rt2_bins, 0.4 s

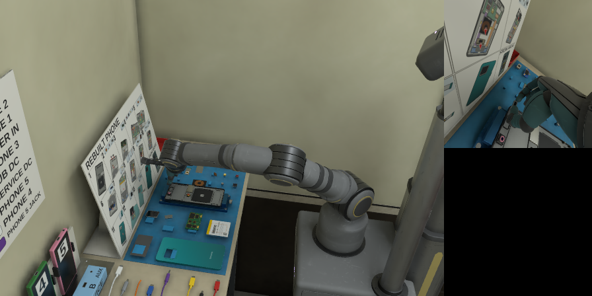R 568 -90 38, 18 -1 -98, -8 -100 -1, 5, tips 15 26 91, 15 50 92, 6 36 57. Base. Camera 265 979 928, 12 -81 -57, -99 -16 3

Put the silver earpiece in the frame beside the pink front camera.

0 126 140 123 129 128 130 255 128 128 128 128 128 128 128 128 128 128 128 128
